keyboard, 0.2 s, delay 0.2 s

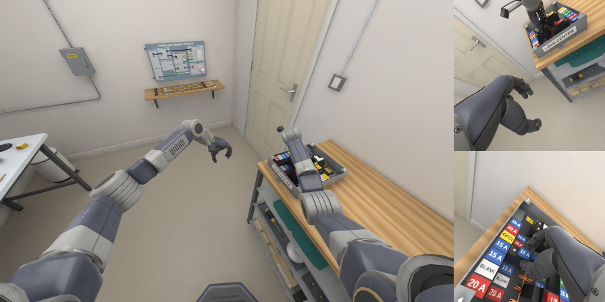R 373 596 569, 0 100 1, 93 0 38, 18, tips 18 31 124, 23 65 125, 10 64 123, -10 43 56, -22 42 51. L -26 534 522, 0 100 0, -85 0 -53, 53, tips 15 -13 124, 24 -80 125, 7 -81 126, -10 -41 66, -21 -39 59. Base. Head -3 43. Camera 672, 0 68 73, 100 0 0

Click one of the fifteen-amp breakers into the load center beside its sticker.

R> x15
